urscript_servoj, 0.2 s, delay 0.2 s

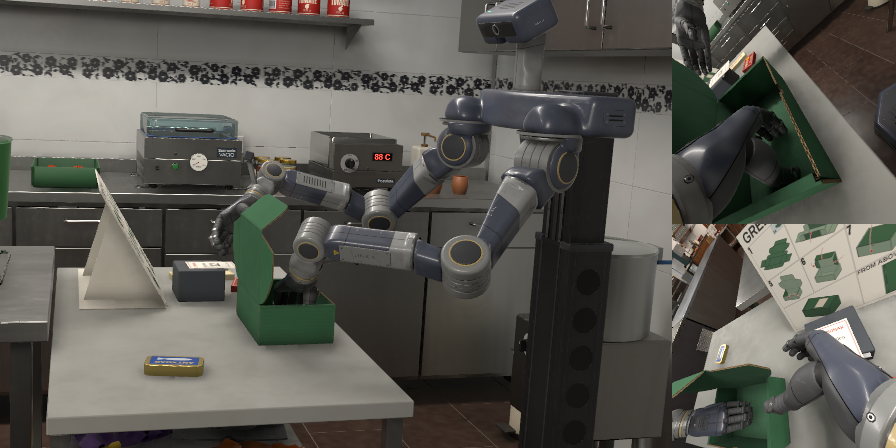R joints 49 53 -49 66 84 -69 40, 618 -224 163, 0 92 -38, 90 -17 -41, 84, tips 15 -3 125, 21 97 126, 4 96 125, -13 96 122, -28 97 106. L joints 25 54 -67 64 81 -73 -63, 525 48 17, 0 0 -100, -1 100 0, 57, tips 15 -11 124, 21 -83 125, 4 -83 125, -12 -84 122, -27 -86 109. Torso joints 605. Base. Camera 992 1911 544, -27 -95 -16, -96 27 5
servoj([0.8521, 0.9239, -0.8630, 1.1434, 1.4720, -1.2011, 0.6911]) # right
rq_move(31) # right
set_thumb([0.015, -0.003, 0.125]) # right
set_index([0.021, 0.097, 0.126]) # right
set_middle([0.004, 0.096, 0.125]) # right
set_ring([-0.013, 0.096, 0.122]) # right
set_little([-0.028, 0.097, 0.106]) # right
servoj([0.4398, 0.9438, -1.1714, 1.1139, 1.4106, -1.2682, -1.1054]) # left
rq_move(102) # left
set_thumb([0.015, -0.011, 0.124]) # left
set_index([0.021, -0.083, 0.125]) # left
set_middle([0.004, -0.083, 0.125]) # left
set_ring([-0.012, -0.084, 0.122]) # left
set_little([-0.027, -0.086, 0.109]) # left
set_torso([0.605])
set_base([0.000, 0.000, 0.0000])

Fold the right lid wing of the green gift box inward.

servoj([0.5684, 1.0782, -0.7304, 0.7159, 1.5909, -1.0855, 0.0559]) # right
rq_move(30) # right
set_ring([-0.013, 0.097, 0.122]) # right
servoj([0.4306, 0.9354, -1.1842, 1.0938, 1.3935, -1.2559, -1.1094]) # left
rq_move(89) # left
set_thumb([0.014, -0.010, 0.124]) # left
set_index([0.020, -0.087, 0.126]) # left
set_middle([0.005, -0.086, 0.127]) # left
set_ring([-0.012, -0.085, 0.121]) # left
set_little([-0.028, -0.086, 0.110]) # left
set_torso([0.604])
set_base([0.000, 0.000, -0.0005])
